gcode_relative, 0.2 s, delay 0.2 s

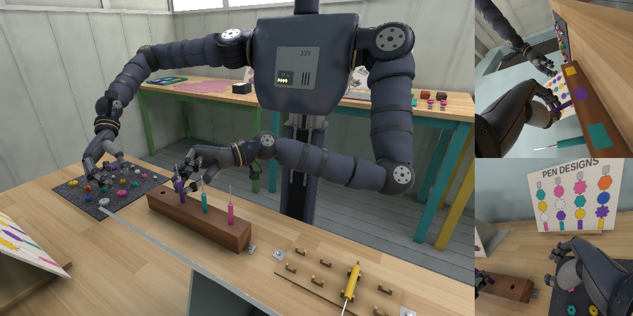R 540 -326 81, 9 74 -67, 97 -21 -10, 32, tips 15 23 124, 24 70 125, 6 70 125, -10 40 66, -21 39 60. L 515 -135 86, 93 -16 -33, 11 98 -16, 6, tips 15 -36 124, 24 -57 126, 7 -57 125, -10 -43 56, -22 -42 51. Base. Camera 885 204 407, -79 -41 -46, -45 89 -3

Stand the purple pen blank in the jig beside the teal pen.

T1 G91 G1 X0.0 Y0.0 Z0.0 A0.0 B0.0 C0.0 S31.7
T2 G91 G1 X-3.5 Y-1.9 Z-2.9 A2.1 B-3.0 C-0.1 S0.0
